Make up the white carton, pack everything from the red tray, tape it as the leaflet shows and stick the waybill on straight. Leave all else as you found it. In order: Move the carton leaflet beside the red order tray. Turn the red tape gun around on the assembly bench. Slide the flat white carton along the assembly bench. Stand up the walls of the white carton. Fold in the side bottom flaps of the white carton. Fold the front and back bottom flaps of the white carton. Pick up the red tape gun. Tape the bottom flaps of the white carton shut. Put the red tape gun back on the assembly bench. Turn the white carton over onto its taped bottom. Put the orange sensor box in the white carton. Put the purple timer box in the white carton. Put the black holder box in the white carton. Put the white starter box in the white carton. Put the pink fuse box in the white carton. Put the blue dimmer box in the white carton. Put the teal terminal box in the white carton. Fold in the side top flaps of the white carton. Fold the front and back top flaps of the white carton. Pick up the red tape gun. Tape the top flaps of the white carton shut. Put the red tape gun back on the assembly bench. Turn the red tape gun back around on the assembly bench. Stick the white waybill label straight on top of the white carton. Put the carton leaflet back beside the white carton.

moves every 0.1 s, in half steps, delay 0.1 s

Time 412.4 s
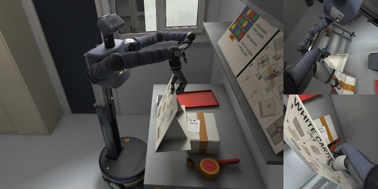C535 R532667485454580462585553508000t516542624i520555625m504551625r489548620l473549609e460608472 L559674595497583444578537550096t515512623i522395624m504394625r488393622l472397603e526656684

R477534489508498513500
R474544485510498515500
R478546485508500515500
R485554492
R492560497501500504500e505522491
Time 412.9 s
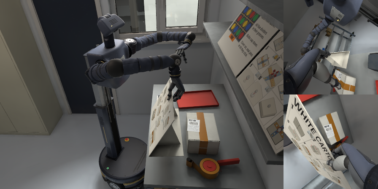C535 R526680482445577467578561512000t516542624i520555625m504551625r489548620l473549609e460615467 L559674594497583444578537550096t515512623i522395624m504394625r488393622l472397603e526656684

R498564500e507520493
R500564502e511522495
R500564502e511524495
R500566500e511528495
R500564500e513528496
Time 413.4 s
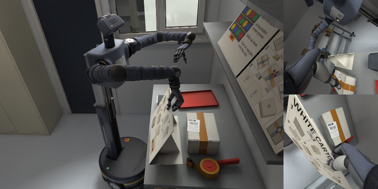C535 R526698482445577467578561512000t516542624i520555625m504551625r489548620l473549609e463622466 L559674595497583444578537550096t515512623i522395624m504394625r488393622l472397603e526656684

R498558500e509526495
R498536502e508516499
R500512502e502506500
Re500500500
hold
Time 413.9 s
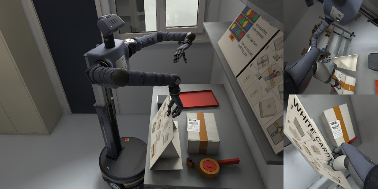C535 R526705482445577467578561512000t516542624i520555625m504551625r489548620l473549609e465625465 L559674595497583444578537550096t515512623i522395624m504394625r488393622l472397603e526656684

R500500500
R504510499502500502500
R508518499504502502500
R512522500504502502500
R512522500503502504500
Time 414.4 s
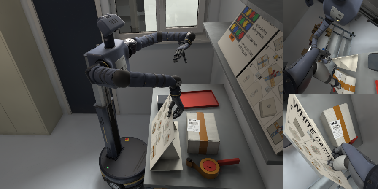C535 R528709482444577469577562513000t516542624i520555625m504551625r489548620l473549609e466628466 L559674594497583444578537550096t515512623i522395624m504394625r488393622l472397603e526656684

R508518501
R504516501
R500512500t499540475i499474486m501487492r499500500
R498510500
hold
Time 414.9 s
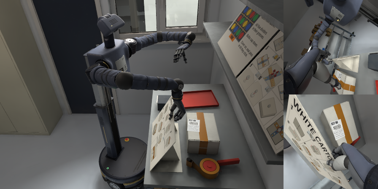C535 R529712482443576470577563513000t516542624i520554625m506552625r488548620l473549609e468631466 L559674595497583444578537550096t515512623i522395624m504394625r488393622l472397603e526656684

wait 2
R500502500502500500500t498522490i500487494m499494496
Rt500501500i500500501m500499500
Rt500499500i500502500m500502500r500502500l500502500
Rt500498500i499503500m501503501r500503500l500503500
Rt500498499i500504499m501504500r500505500l499505500
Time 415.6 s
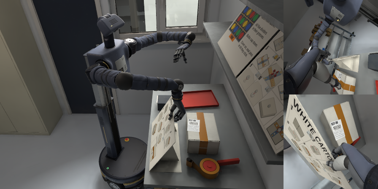C535 R529713482443577470577563513001t516538625i520556625m506553625r488550620l473551609e468632466 L559674595497583444578537550096t515512623i522395624m504394625r488393622l472397603e526656684

Rt499492499i500508500m500508500r500509501l499511500
Rt499482499i500516500m500516501r500517501l500520501
Rt499477500i500519501m499518501r500519501l499521501
Rt500475500i500526500m498525500r500528501l500526501
Rt500475500i501527500m498527500r500524502l498526497
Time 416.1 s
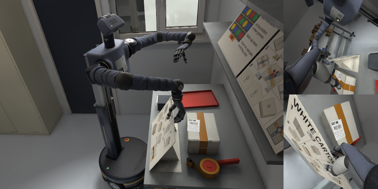C535 R529713482443576470577563513046t515516624i520579626m506575626r488574622l471577611e468632466 L559674595497583444578537550096t515512623i522395624m504394625r488393622l472397603e526656684

Rt500474499i501527498m499530499r500529500l499524494
Rt500480499m499522500r500523499l501516493
hold
Rt500496499l501506497
hold
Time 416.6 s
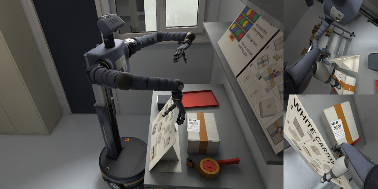C535 R529713482443576470577563513096t515488623i521605624m504606626r487606622l472603603e468632466 L559674595497583444578537550096t515512623i522395624m504394625r488393622l472397603e526656684

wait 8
R500498500
hold
hold
hold
hold
R502496500
R506488499e503490506
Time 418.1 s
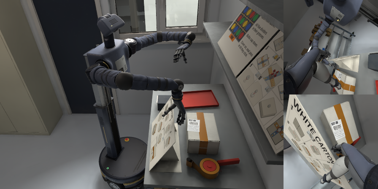C535 R529712482443576470577563513096t515488623i521605624m504606626r487606621l472603603e468631466 L559674595497583444578537550096t515512623i522395624m504394625r488393622l472397603e526656684

R510482499
R512478500
R514472500
R520462499
R522456499
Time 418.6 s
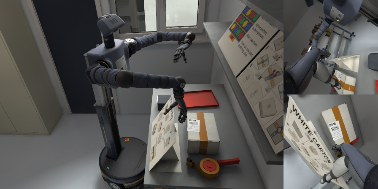C535 R532706482443576470577563513096t515488623i521605624m504606626r487606621l472603603e470629469 L559674595497583444578537550096t515512623i522395624m504394625r488393622l472397603e526656684

R524454499
R514448498
R498440500e491468507
R484430502
R473426503
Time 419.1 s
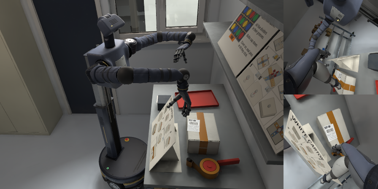C535 R535690482443577470577562513096t515488623i521606624m504607626r487606621l472603603e469622471 L559674595497583444578537550096t515512623i522395624m504394625r488393622l472397603e527656684

R473442503
R486472500
hold
hold
hold
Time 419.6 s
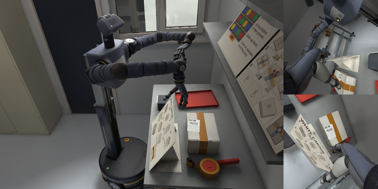C535 R531683482443577470577562513096t515488623i521606624m504607626r487606621l472603603e466619470 L559674595497583444578537550096t515512623i522395624m504394625r488393622l472397603e527656684

hold
hold
hold
R498500498
hold
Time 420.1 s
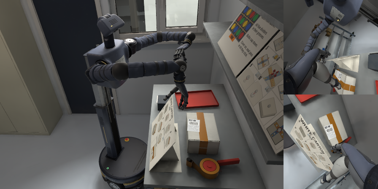C535 R531683482443577470577563513096t515488623i521606624m504607626r487606621l472603603e466619470 L559674595497583444578537550096t515512623i522395624m504394625r488393622l472397603e527656684

hold
hold
hold
hold
R500500500
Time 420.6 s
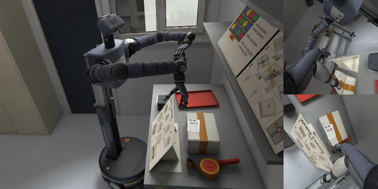C535 R531683482443576470577563513096t515488623i521606624m504607626r487606621l472603603e465619469 L559674595497583444578537550096t515512623i522395624m504394625r488393622l472397603e527656684

hold
hold
hold
hold
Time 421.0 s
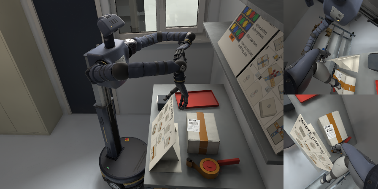C535 R531683482443576470577563513096t515488623i521606624m504607626r487606621l472603603e465619469 L559674595497583444578537550096t515512623i522395624m504394625r488393622l472397603e527656684

hold
hold
hold
hold
hold
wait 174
done
